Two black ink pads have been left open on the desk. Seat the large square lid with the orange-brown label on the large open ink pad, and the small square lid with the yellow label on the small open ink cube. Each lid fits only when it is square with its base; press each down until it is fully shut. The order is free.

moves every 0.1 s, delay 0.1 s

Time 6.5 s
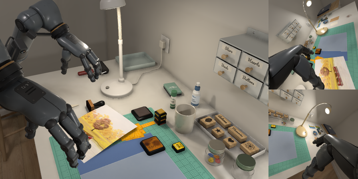C533 R463584336500600500594500466096t517487622i529606624m506607625r482607621e388556274 L455601434500600501406500534096t517513622i529394623m506393625r482393621e372613473

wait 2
Lr501511501
Lr504542495
Lr505563468
Lr504551450
Lr501524457
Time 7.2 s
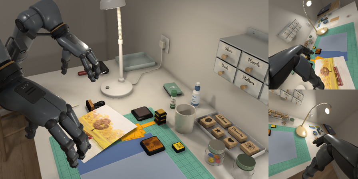C533 R463584336500600500594500466096t517487622i529606624m506607625r482607621e388556274 L455601434500600501406500534096t517513622i529394623m506393625r487449603e372613473

R500500500
Lr500501493
Lm500501500r500499495
L505503498500499500500t500494502i499506501m500506500
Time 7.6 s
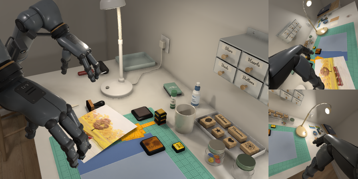C533 R463584336500600500594500466096t517487622i529606624m506607625r482607621e388556274 L455601434500600501406500534096t517513622i529394623m506393625r487461571e372613473

L512508495500496500500t500489502i499511501m500512500
L521513492500493500500t500491502i500504501m500505500r500500499
L530519489500490500500t500471503i499513502m500515500r500500497
L536523487500488499500t500498500i500503500m500503500r500500499
